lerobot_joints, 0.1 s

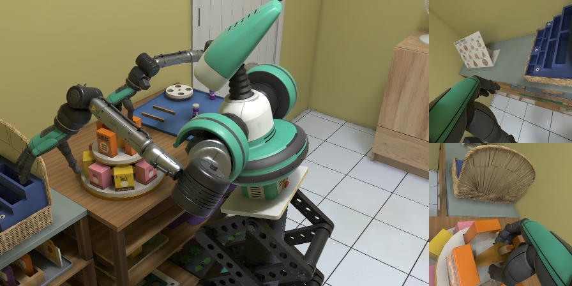R joints 110 31 -82 109 75 -70 44, 495 51 971, -1 3 -100, 78 63 1, 39, tips 15 20 124, 24 74 125, 6 74 125, -10 41 62, -22 40 56. L joints 73 123 -31 121 95 -82 44, 360 490 1088, -1 0 -100, -81 -59 1, 96, tips 15 12 123, 21 -106 124, 4 -106 125, -13 -107 122, -28 -104 102. Torso joints 165. Base. Camera -412 1175 1753, 38 -77 -52, -89 -45 2
{"right_j1.pos": 109.5, "right_j2.pos": 30.6, "right_j3.pos": -81.5, "right_j4.pos": 109.2, "right_j5.pos": 75.2, "right_j6.pos": -70.1, "right_j7.pos": 43.8, "right_grip.pos": 41, "right_thumb_x.pos": 14.7, "right_thumb_y.pos": 20.0, "right_thumb_z.pos": 124.1, "right_index_x.pos": 24.2, "right_index_y.pos": 74.3, "right_index_z.pos": 125.4, "right_middle_x.pos": 6.4, "right_middle_y.pos": 74.4, "right_middle_z.pos": 125.1, "right_ring_x.pos": -9.9, "right_ring_y.pos": 40.6, "right_ring_z.pos": 62.1, "right_little_x.pos": -21.9, "right_little_y.pos": 40.1, "right_little_z.pos": 56.3, "left_j1.pos": 73.0, "left_j2.pos": 123.0, "left_j3.pos": -31.4, "left_j4.pos": 120.5, "left_j5.pos": 95.2, "left_j6.pos": -82.2, "left_j7.pos": 44.4, "left_grip.pos": 100, "left_thumb_x.pos": 15.1, "left_thumb_y.pos": 12.0, "left_thumb_z.pos": 123.1, "left_index_x.pos": 21.1, "left_index_y.pos": -105.7, "left_index_z.pos": 124.2, "left_middle_x.pos": 4.0, "left_middle_y.pos": -106.2, "left_middle_z.pos": 125.3, "left_ring_x.pos": -12.5, "left_ring_y.pos": -106.9, "left_ring_z.pos": 121.5, "left_little_x.pos": -28.1, "left_little_y.pos": -104.4, "left_little_z.pos": 102.2, "t1.pos": 164.7, "forward.pos": 0.0, "left.pos": 0.0, "turn_left.pos": 0.0}

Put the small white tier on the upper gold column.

{"right_j1.pos": 111.9, "right_j2.pos": 30.6, "right_j3.pos": -79.0, "right_j4.pos": 107.4, "right_j5.pos": 78.4, "right_j6.pos": -73.2, "right_j7.pos": 42.7, "right_grip.pos": 47, "right_thumb_x.pos": 14.7, "right_thumb_y.pos": 14.9, "right_thumb_z.pos": 124.1, "right_index_x.pos": 23.7, "right_index_y.pos": 78.4, "right_index_z.pos": 125.3, "right_middle_x.pos": 6.4, "right_middle_y.pos": 78.9, "right_middle_z.pos": 125.1, "right_ring_x.pos": -9.9, "right_ring_y.pos": 41.1, "right_ring_z.pos": 64.4, "right_little_x.pos": -21.6, "right_little_y.pos": 39.8, "right_little_z.pos": 58.1, "left_j1.pos": 73.0, "left_j2.pos": 123.0, "left_j3.pos": -31.4, "left_j4.pos": 120.5, "left_j5.pos": 95.2, "left_j6.pos": -82.2, "left_j7.pos": 44.4, "left_grip.pos": 100, "left_thumb_x.pos": 15.1, "left_thumb_y.pos": 12.0, "left_thumb_z.pos": 123.1, "left_index_x.pos": 21.1, "left_index_y.pos": -105.7, "left_index_z.pos": 124.2, "left_middle_x.pos": 4.0, "left_middle_y.pos": -106.2, "left_middle_z.pos": 125.3, "left_ring_x.pos": -12.5, "left_ring_y.pos": -106.9, "left_ring_z.pos": 121.5, "left_little_x.pos": -28.1, "left_little_y.pos": -104.4, "left_little_z.pos": 102.2, "t1.pos": 164.8, "forward.pos": 0.0, "left.pos": 0.0, "turn_left.pos": 0.0}
